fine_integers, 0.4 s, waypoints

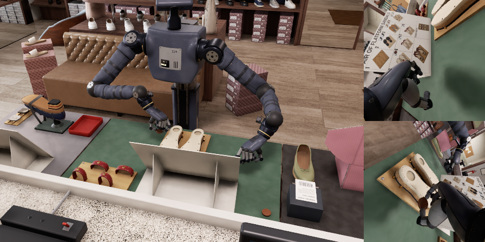R 377 37 77, 29 4 -96, -8 100 1, 18, tips 17 24 107, 17 68 108, 6 45 63, -10 43 56, -22 42 51. L 466 503 74, 28 14 -95, -57 82 -5, 31, tips 16 -15 107, 16 -78 107, 6 -44 74, -10 -40 66, -21 -39 60. Camera 1548 599 988, -78 -30 -55, -34 94 -1
37722,3681,7689,-1140,28445,342,1807,1716,2351,10684,1729,6826,10784,639,4490,6258,-1015,4269,5593,-2203,4179,5105,46609,50284,7443,-8562,26976,683,3060,1569,-1530,10722,1586,-7828,10743,614,-4351,7400,-980,-4038,6631,-2124,-3882,5973

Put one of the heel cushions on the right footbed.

31023,8916,7275,-1155,28457,348,283,1713,2720,10502,1823,6210,10577,641,4493,6250,-1060,4216,5629,-2145,4140,5115,53081,57085,6468,-10486,25249,1819,3069,1571,-1511,10721,1618,-7792,10737,612,-4350,7390,-983,-4039,6649,-2081,-3885,5953
